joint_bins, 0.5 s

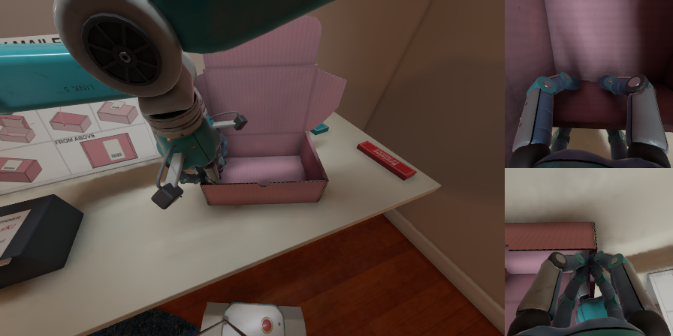R joints 86 1 -94 82 70 -73 56, 367 71 86, 21 2 -98, 66 74 16, 3, tips 0 -8 122, 5 0 120, 0 8 122, -7 0 123. L joints 49 30 -62 90 -124 80 -69, 452 87 29, 6 -9 -99, -67 -74 2, 29, tips 0 26 122, 23 0 122, 0 -16 122, -16 0 121. Torso joints 515. Base. Head 2 46. Camera 166 -30 314, 69 5 -72, 4 -100 -3

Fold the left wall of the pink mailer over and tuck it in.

128 128 128 128 128 128 128 0 128 128 128 129 128 128 128 129 128 128 128 128 127 130 130 131 130 126 127 95 128 128 128 128 128 128 128 126 128 126 128 128 128 128 128 128 128 128
